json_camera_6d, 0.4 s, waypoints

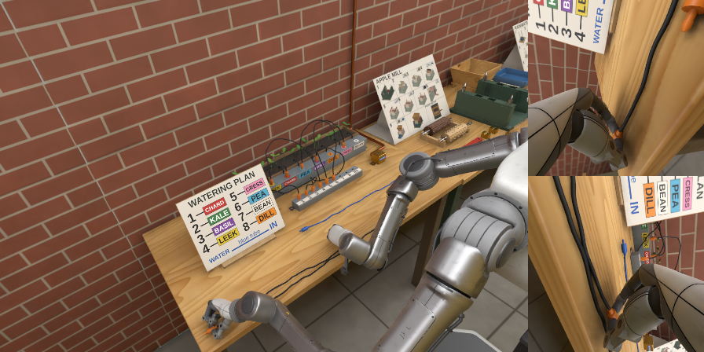R 310 245 1270, 55 25 80, -69 -40 60, 4, tips 17 32 122, 20 56 123, 7 47 70, -11 45 62. L -167 486 1055, -49 85 21, 55 49 -68, 2, tips 18 -38 122, 20 -62 123, 7 -48 68, -11 -46 60. Base. Camera 1003, -12 -79 -60
{"right": {"position": [0.310, 0.245, 1.270], "rotation": [-0.470, 0.881, 0.052, -0.688, -0.403, 0.603], "gripper": 0.004, "thumb": [0.017, 0.032, 0.122], "index": [0.020, 0.056, 0.123], "middle": [0.007, 0.047, 0.070], "ring": [-0.011, 0.045, 0.062]}, "left": {"position": [-0.167, 0.486, 1.055], "rotation": [0.680, 0.213, 0.701, 0.549, 0.486, -0.680], "gripper": 0.002, "thumb": [0.018, -0.038, 0.122], "index": [0.020, -0.062, 0.123], "middle": [0.007, -0.048, 0.068], "ring": [-0.011, -0.046, 0.060]}, "base": [0.000, 0.000, 0.000]}

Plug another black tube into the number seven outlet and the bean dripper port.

{"right": {"position": [0.304, 0.242, 1.280], "rotation": [-0.471, 0.880, 0.058, -0.681, -0.405, 0.610], "gripper": 0.000, "thumb": [0.019, 0.056, 0.113], "index": [0.024, 0.037, 0.109], "middle": [0.007, 0.047, 0.069], "ring": [-0.011, 0.046, 0.060]}, "left": {"position": [-0.167, 0.487, 1.055], "rotation": [0.681, 0.212, 0.701, 0.549, 0.486, -0.680], "gripper": 0.000, "thumb": [0.020, -0.059, 0.112], "index": [0.023, -0.043, 0.111], "middle": [0.007, -0.048, 0.068], "ring": [-0.011, -0.045, 0.062]}, "base": [0.000, 0.001, 0.000]}
